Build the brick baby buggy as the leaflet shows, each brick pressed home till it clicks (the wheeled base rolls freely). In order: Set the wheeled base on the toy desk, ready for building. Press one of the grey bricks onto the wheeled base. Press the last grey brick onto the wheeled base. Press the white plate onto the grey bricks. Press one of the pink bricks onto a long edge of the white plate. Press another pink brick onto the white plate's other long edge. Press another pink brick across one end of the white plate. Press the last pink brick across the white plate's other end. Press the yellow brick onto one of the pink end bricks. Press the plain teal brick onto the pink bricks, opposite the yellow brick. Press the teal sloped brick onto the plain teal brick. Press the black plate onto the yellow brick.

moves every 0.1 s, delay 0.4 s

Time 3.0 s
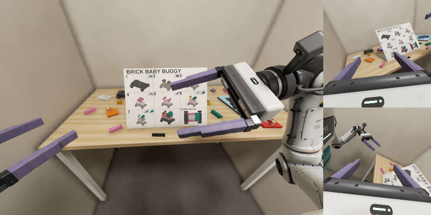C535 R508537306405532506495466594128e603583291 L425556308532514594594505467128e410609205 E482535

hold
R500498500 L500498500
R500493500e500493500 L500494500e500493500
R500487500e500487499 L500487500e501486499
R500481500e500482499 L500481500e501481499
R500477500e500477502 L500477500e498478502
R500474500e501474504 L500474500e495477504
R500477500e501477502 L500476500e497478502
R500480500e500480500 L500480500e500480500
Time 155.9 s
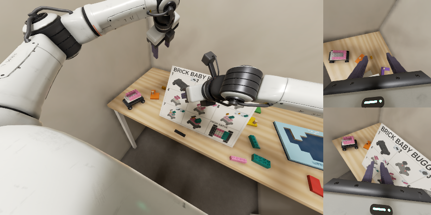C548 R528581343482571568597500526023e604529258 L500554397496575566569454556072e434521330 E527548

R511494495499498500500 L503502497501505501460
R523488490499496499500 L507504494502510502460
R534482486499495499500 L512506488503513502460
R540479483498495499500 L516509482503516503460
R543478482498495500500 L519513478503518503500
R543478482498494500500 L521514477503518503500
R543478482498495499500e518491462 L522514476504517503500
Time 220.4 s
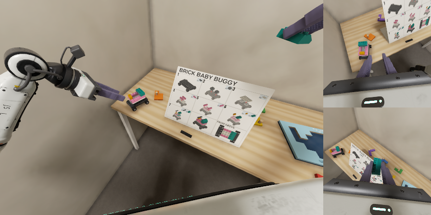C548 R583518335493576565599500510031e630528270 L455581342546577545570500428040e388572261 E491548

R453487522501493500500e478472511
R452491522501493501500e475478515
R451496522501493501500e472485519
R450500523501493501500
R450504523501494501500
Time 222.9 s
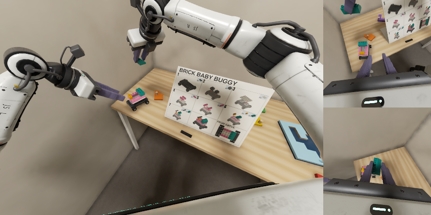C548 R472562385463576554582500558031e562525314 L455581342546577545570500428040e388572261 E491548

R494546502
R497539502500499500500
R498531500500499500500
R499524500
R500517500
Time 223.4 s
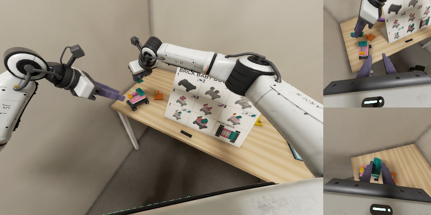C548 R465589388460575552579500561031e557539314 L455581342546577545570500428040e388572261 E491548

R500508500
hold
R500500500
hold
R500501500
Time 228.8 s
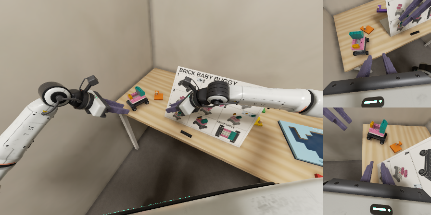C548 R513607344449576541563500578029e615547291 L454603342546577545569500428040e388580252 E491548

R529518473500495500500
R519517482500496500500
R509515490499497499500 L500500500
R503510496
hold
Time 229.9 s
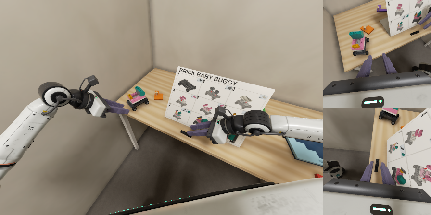C548 R536621322445577534552500585029e633543263 L454603342546577545569500428040e388580252 E491548

R493518505500501500500
R495511503
R498507502500501500500
hold
R500501500
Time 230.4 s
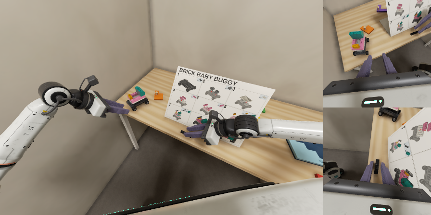C548 R533629324445576534553500585029e631546268 L454603342546577545570500428040e388580252 E491548

hold
R500500500500500500471
hold
hold
R500500500
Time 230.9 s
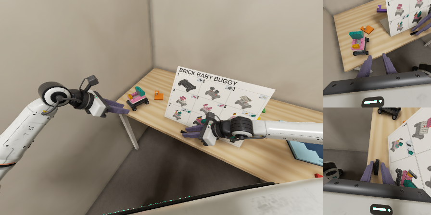C548 R532632325446576535554500584029e629548271 L454603342546577545569500428040e388580252 E491548

hold
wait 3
R499491501
R496481502500501500500
R487475508500502500500
R477474516500503500500
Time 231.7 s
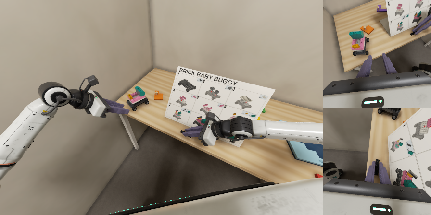C548 R532632325446576535554500584015e629548271 L454603342546577545569500428040e388580252 E491548

R468476521500504500500
R463479524500505500500
R461481525501505500500e470506538
R461482525501504500500e467503537
R460484526501504500500e464503535
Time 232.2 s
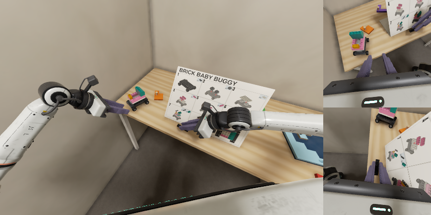C548 R525621330447577536557500582015e628548274 L454603342546577545570500428040e388580252 E491548

R460485526500505500500e462502532
R460485526500505500500e460501529
R460486526501504500500e459499526
R460486526501504500500
R460487525500504501500
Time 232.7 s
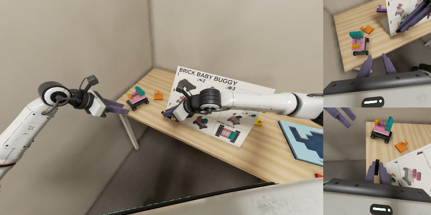C548 R503611343450577541564500577015e611550294 L454603342546577545570500428040e388580252 E491548

R460487525500504501500
R459488526501505500500
R459489526501505500500
R460490526501504500500
R464492524501504500500
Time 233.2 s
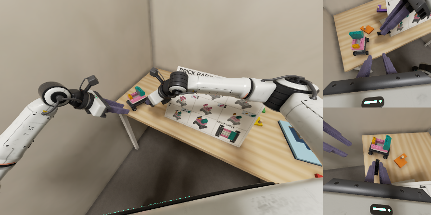C548 R481604358454577544570501572015e587550308 L454603342546577545570500428040e388580252 E491548

R467494522501504501500
R473498519501504501500
R479502515501503500500
R486505510501502500500
R493507506
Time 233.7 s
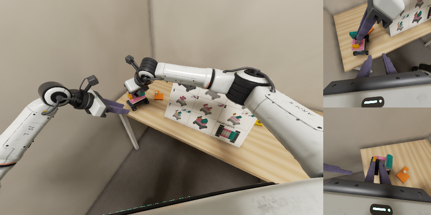C548 R459598371458577548576500565015e560547313 L454603342546577545570500428040e388580252 E491548

R498506503500501500500
hold
hold
hold
R501508500
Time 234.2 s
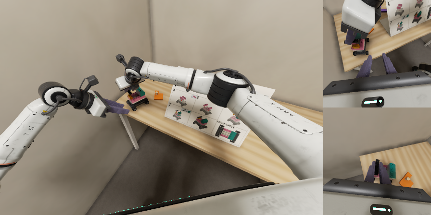C548 R450600377460577550578500562015e546547312 L454603342546577545570500428040e388580252 E491548

R501515500
R500515500
R500510500
R500505500
hold
hold
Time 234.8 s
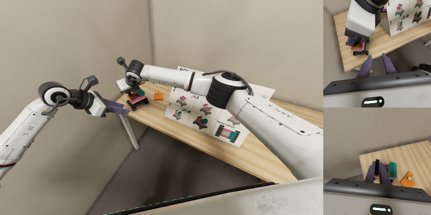C548 R450604377460577550579500562015e545549312 L454603342546577545569500428040e388580252 E491548

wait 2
R500500500501500500500
R500502500502500500500
R501503500
R501504500
R500506500499500500500
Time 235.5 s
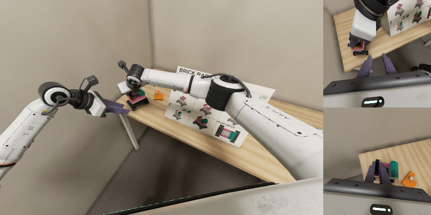C548 R450607377460577550579500562015e545551311 L454603342546577545569500428040e388580252 E491548

R501508500497500499500
R501512500496500499500
R502515499497501498500
R502517499
R503519499497501498500
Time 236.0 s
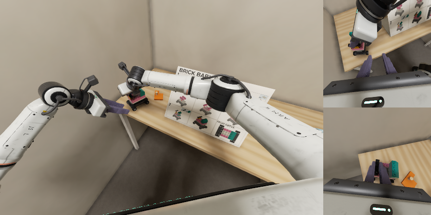C548 R450608378460576552579499562015e545552311 L454603342546577545569500428040e388580252 E491548

hold
hold
R503513500498500498500
R502509500499500499500
R501506500
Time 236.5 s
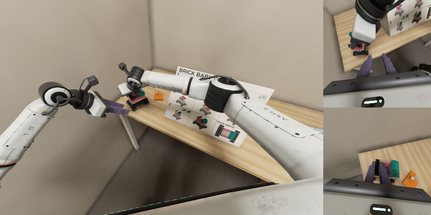C548 R450609378460577550579500562015e544552311 L454603342546577545570500428040e388581252 E491548

R500504500500500499500
R500503500
hold
R501503500499500500500
hold
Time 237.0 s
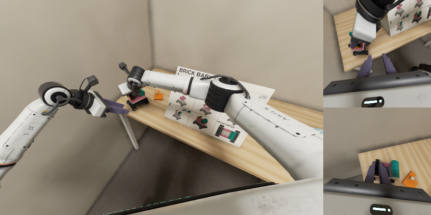C548 R450608378460577550579500562015e545552311 L454603342546577545569500428040e388580252 E491548

hold
hold
R499501499500500500500
R499500499500500500510
R500500500
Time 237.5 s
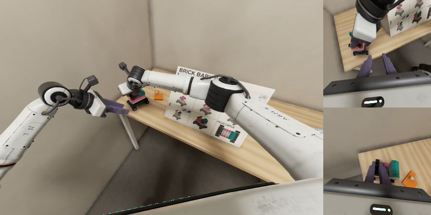C548 R451608378460577550579500562015e545552311 L454603342546577545569500428040e388580252 E491548

hold
hold
R500498500
R500491500
R501482499
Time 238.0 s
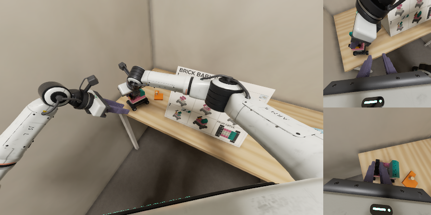C548 R450608377460577551579500562025e545552311 L454603342546577545569500428040e388580252 E491548

R504473495
R508468489e515480506
R514467482e523480506
R519469476500500500540
R521472474500500500540
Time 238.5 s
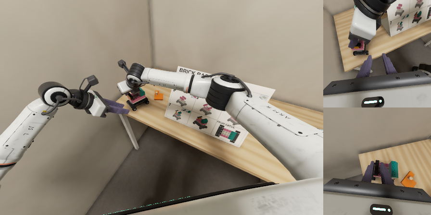C548 R451605377460577550579500562025e546550312 L454603342546577545569500428040e388580252 E491548

R520476474500500500540
R517481479499500500540
R512486485499500500535
R506493492
hold
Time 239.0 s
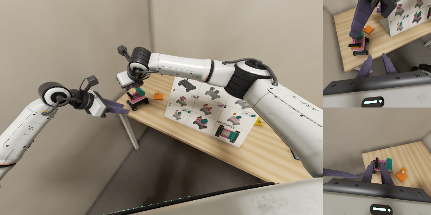C548 R459587367460576551579500562025e558541314 L454603342546577545569500428040e388580252 E491548

hold
hold
hold
hold
hold
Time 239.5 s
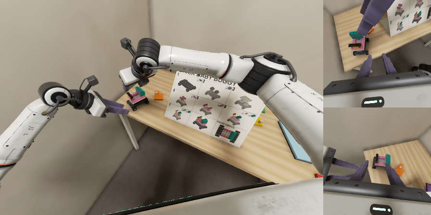C548 R464581360460576551579500562070e565538314 L454603342546577545569500428040e388580252 E491548

hold
hold
hold
hold
hold
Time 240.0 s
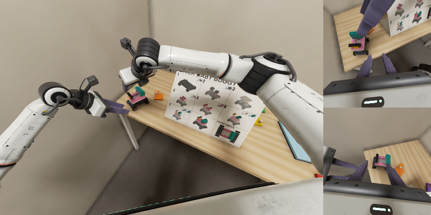C548 R464581360460576551579500562070e565538314 L454603342546577545569500428040e388580252 E491548

hold
hold
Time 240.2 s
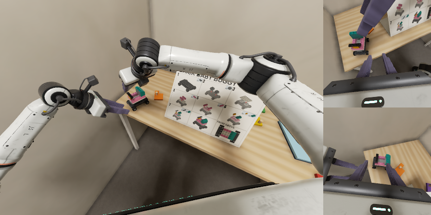C548 R464581360460576551579500562070e565538314 L454603342546577545569500428040e388580252 E491548

hold
hold
hold
hold
hold
hold
hold
hold
hold
hold
hold
hold
hold
hold
R500500499
done
